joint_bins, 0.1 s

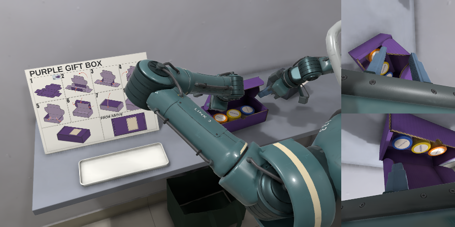R joints 106 44 -114 114 62 -47 47, 530 -114 964, 58 29 -76, -56 82 -11, 0. L joints 118 32 -123 117 50 -57 -13, 537 97 998, 74 -11 -67, 59 -40 71, 47. Torso joints 366. Base. Camera -182 501 1569, 74 -26 -62, -34 -94 -1

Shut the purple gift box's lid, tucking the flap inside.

127 131 127 133 125 127 130 0 125 129 124 132 119 127 135 108 128 128 128 128
